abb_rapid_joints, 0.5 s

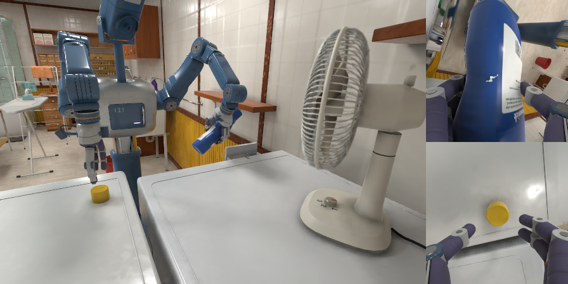R joints 141 -9 74 8 -65 -165, 623 -151 220, 0 1 -100, -98 21 0, 64, tips 0 -41 145, 12 41 146, -12 40 147. L joints 150 22 94 -16 -87 24, 427 327 217, -53 -10 -84, -76 -39 52, 57, tips 0 40 145, 12 -37 146, -12 -31 146. Torso joints 746. Camera 1305 -132 518, -84 44 -32, 45 89 2
T_ROB_R: MoveAbsJ [140.8,-9.5,74.1,8.3,-65.4,-165.2], vmax, fine, tool0;
T_ROB_R: g_MoveTo 64.5;
T_ROB_R: Set_thumb [0.0,-41.3,145.3];
T_ROB_R: Set_index [11.5,40.5,146.4];
T_ROB_R: Set_middle [-11.5,40.1,146.6];
T_ROB_L: MoveAbsJ [149.5,22.1,93.9,-16.4,-86.9,24.0], vmax, fine, tool0;
T_ROB_L: g_MoveTo 57.2;
T_ROB_L: Set_thumb [0.0,40.4,145.1];
T_ROB_L: Set_index [11.5,-36.8,146.4];
T_ROB_L: Set_middle [-11.5,-31.0,146.0];
Set_torso [746.2];

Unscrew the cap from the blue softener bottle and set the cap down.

T_ROB_R: MoveAbsJ [140.9,-9.4,74.4,8.3,-65.2,-165.3], vmax, fine, tool0;
T_ROB_R: g_MoveTo 64.7;
T_ROB_R: Set_thumb [0.0,-41.4,145.3];
T_ROB_R: Set_index [11.5,40.6,146.4];
T_ROB_R: Set_middle [-11.5,40.2,146.6];
T_ROB_L: MoveAbsJ [146.9,27.3,99.2,-28.5,-77.9,3.4], vmax, fine, tool0;
T_ROB_L: g_MoveTo 42.0;
T_ROB_L: Set_thumb [0.0,5.4,135.1];
T_ROB_L: Set_index [11.5,-5.8,137.4];
T_ROB_L: Set_middle [-11.5,-4.4,137.9];
